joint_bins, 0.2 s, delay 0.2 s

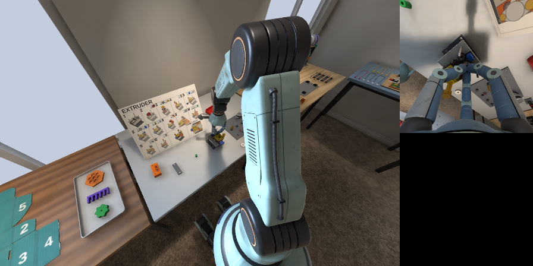R joints 26 22 111 6 39 37, 380 -202 862, -2 0 -100, 37 -93 0, 3, tips 0 -8 147, 8 5 146, -10 6 147. Torso joints 221. Base. Head -36 51. Camera 37 165 1463, 51 -37 -78, -59 -81 0

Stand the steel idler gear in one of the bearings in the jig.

128 129 128 128 127 128 0 128 128 128 128 128 128 128 128 128 128 128 128 128 128 128
